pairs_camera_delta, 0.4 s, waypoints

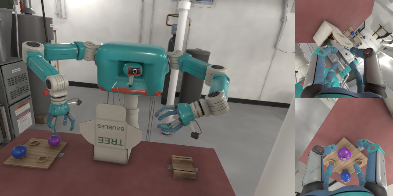R -397 133 846, -10 92 38, -10 37 -93, 66, tips 0 -32 124, 47 0 123, 0 48 123, -50 0 124. L 51 91 700, -91 34 24, -12 35 -93, 46, tips 0 29 123, 29 0 123, 0 -30 123, -30 0 123. Base. Camera 564, 9 -93 -36

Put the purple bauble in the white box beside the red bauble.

R: position x=-2 y=+3 z=-3 rotation rx=-0.2 ry=+0.0 rz=+0.1 grip=-1 thumb thumb_x=+0 thumb_y=+0 thumb_z=+0 index index_x=+1 index_y=+0 index_z=+0 middle middle_x=+0 middle_y=+0 middle_z=+1 ring ring_x=+0 ring_y=+0 ring_z=+0 | L: position x=+1 y=-1 z=+0 grip=+1 thumb thumb_x=+0 thumb_y=+0 thumb_z=+0 index index_x=+0 index_y=+0 index_z=+0 middle middle_x=+0 middle_y=-1 middle_z=+0 ring ring_x=+0 ring_y=+0 ring_z=+0 | base forward=+0 left=+0 turn_left=+0.0
